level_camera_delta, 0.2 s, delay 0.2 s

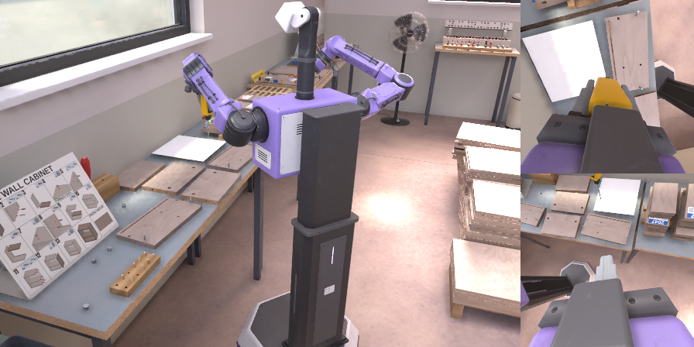R 188 487 2050, -68 73 -2, -3 0 100, 0. L -232 605 2028, 19 96 19, 73 -1 -68, 46. Base. Camera 1663, 0 42 91, 100 -1 0

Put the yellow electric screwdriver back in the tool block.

R500500499500500500500 L500499499500500500490 B500500623
